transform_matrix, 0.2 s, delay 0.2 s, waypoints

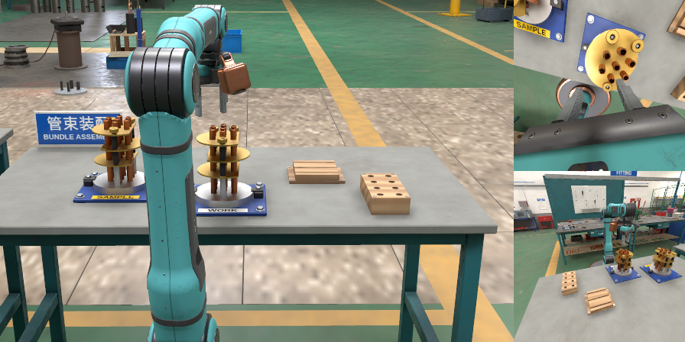R 480 -191 268, 0 0 -100, 18 -98 0, 60. Base. Camera -1176 277 680, 89 -32 -32, -34 -94 0
matrix: 0.984 0.181 -0.002 0.480 0.181 -0.984 -0.002 -0.191 -0.002 0.001 -1.000 0.268; gripper: 0.060
base: 0.000 0.000 0.000

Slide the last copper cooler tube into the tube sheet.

matrix: 0.982 0.189 0.002 0.395 0.189 -0.982 0.001 -0.151 0.002 -0.001 -1.000 0.301
base: 0.000 0.000 0.001
